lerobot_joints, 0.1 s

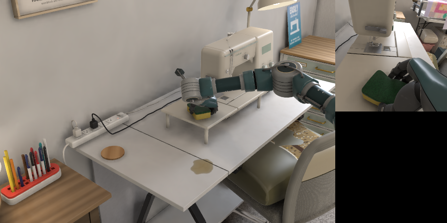R joints 108 70 -121 65 -124 100 -26, 448 -699 111, 17 -48 -86, -89 -46 8, 52, tips 16 12 124, 21 80 125, 4 79 125, -13 75 122, -28 75 109. Torso joints 565. Camera 646 705 833, -4 -89 -46, -100 6 -2
{"j1.pos": 107.8, "j2.pos": 70.0, "j3.pos": -121.3, "j4.pos": 64.6, "j5.pos": -124.2, "j6.pos": 100.2, "j7.pos": -25.9, "grip.pos": 54, "thumb_x.pos": 16.4, "thumb_y.pos": 12.3, "thumb_z.pos": 124.2, "index_x.pos": 21.2, "index_y.pos": 80.0, "index_z.pos": 125.3, "middle_x.pos": 4.0, "middle_y.pos": 79.1, "middle_z.pos": 125.2, "ring_x.pos": -12.6, "ring_y.pos": 75.3, "ring_z.pos": 122.1, "little_x.pos": -27.6, "little_y.pos": 74.9, "little_z.pos": 109.1, "t1.pos": 565.2}

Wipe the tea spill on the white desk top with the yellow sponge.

{"j1.pos": 109.9, "j2.pos": 70.2, "j3.pos": -120.7, "j4.pos": 68.0, "j5.pos": -124.8, "j6.pos": 103.3, "j7.pos": -25.7, "grip.pos": 39, "thumb_x.pos": 15.4, "thumb_y.pos": 16.4, "thumb_z.pos": 124.2, "index_x.pos": 21.1, "index_y.pos": 77.7, "index_z.pos": 125.1, "middle_x.pos": 4.1, "middle_y.pos": 78.0, "middle_z.pos": 124.3, "ring_x.pos": -12.5, "ring_y.pos": 73.4, "ring_z.pos": 121.9, "little_x.pos": -27.4, "little_y.pos": 75.3, "little_z.pos": 109.1, "t1.pos": 565.1}
